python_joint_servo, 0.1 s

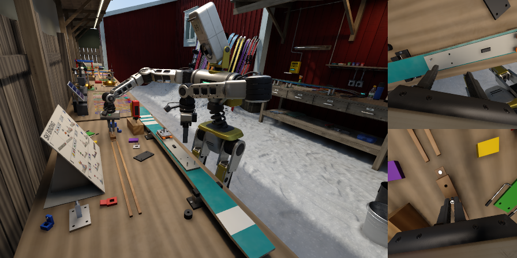R joints 91 59 -121 66 -77 63 -60, 479 -469 49, 0 0 -100, 90 -44 0, 9. L joints 100 38 -103 122 -87 80 -140, 351 113 176, 1 0 -100, -68 -74 0, 65. Torso joints 460. Base. Camera 862 703 515, -64 -68 -36, -74 67 6
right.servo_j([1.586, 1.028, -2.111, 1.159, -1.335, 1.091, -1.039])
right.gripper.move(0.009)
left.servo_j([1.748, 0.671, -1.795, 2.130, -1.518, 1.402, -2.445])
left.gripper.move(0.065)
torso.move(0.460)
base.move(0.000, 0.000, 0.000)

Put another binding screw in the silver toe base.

right.servo_j([1.634, 1.052, -2.105, 1.198, -1.353, 1.136, -1.022])
right.gripper.move(0.000)
